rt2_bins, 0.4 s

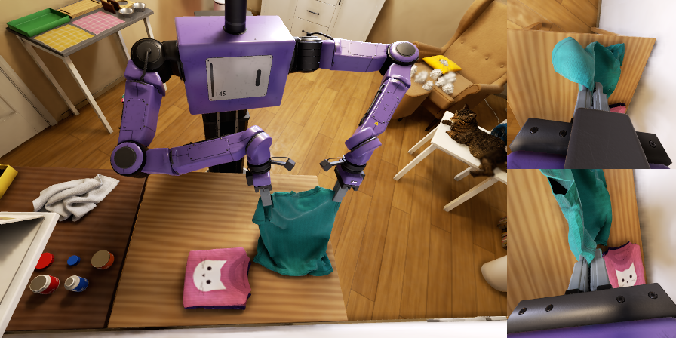R 453 28 227, 44 16 -88, 88 -26 39, 7. L 490 266 228, 30 -11 -95, 90 -31 32, 6. Base. Camera 743 -157 883, -52 22 -82, 25 96 10

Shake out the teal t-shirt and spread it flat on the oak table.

0 96 132 100 123 125 132 236 96 133 99 123 122 129 240 128 128 128
